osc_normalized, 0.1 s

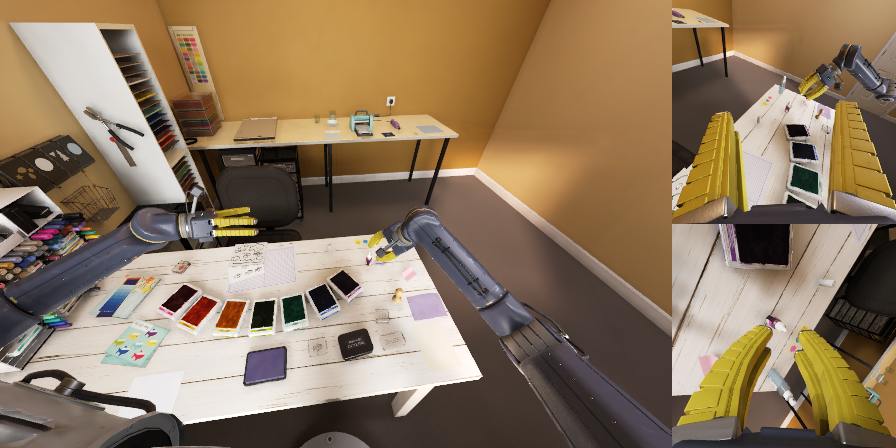R 674 -10 137, 31 44 -85, 57 63 53, 31. L 549 363 314, 59 -78 -21, -70 -62 35, 110. Camera 102 18 734, 74 16 -65, 21 -98 0

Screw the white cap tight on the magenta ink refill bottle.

[0.000, 0.000, 0.000, 0.000, 0.000, 0.000, 0.46, 0.000, 0.000, 0.000, 0.000, 0.000, 0.000, -1.00]
